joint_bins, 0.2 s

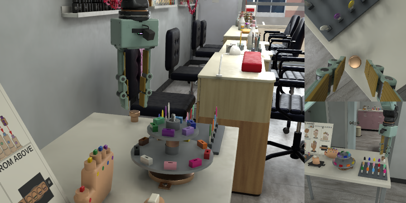R joints 26 51 82 0 47 -160, 847 -400 919, 0 0 -100, 72 69 0, 48. Torso joints 146. Camera 515 586 1215, 26 -93 -28, -96 -27 2

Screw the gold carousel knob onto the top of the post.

128 133 130 128 121 128 70 128
